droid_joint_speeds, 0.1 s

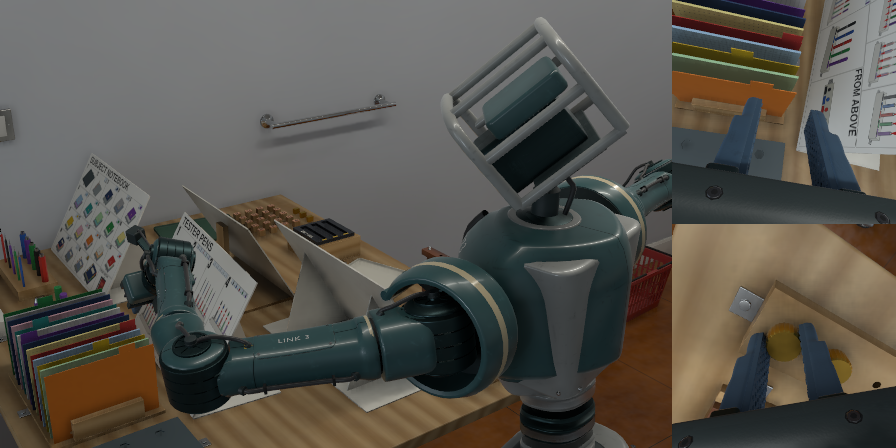R joints 88 93 -129 116 -110 54 1, 265 -437 41, -1 1 -100, -47 88 1, 25. L joints 80 50 -77 89 67 -52 -156, 651 243 290, 68 -23 -70, -31 -95 1, 35. Torso joints 489. Base. Camera -472 1038 994, 60 -70 -38, -76 -65 -1

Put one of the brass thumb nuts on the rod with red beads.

[0.16, 0.35, 0.31, 0.29, 0.12, 0.50, -0.19, 1.00, 0.00, 0.02, 0.00, 0.03, 0.00, 0.00, 0.01, 0.68, 0.001, 0.000, 0.000, 0.00]
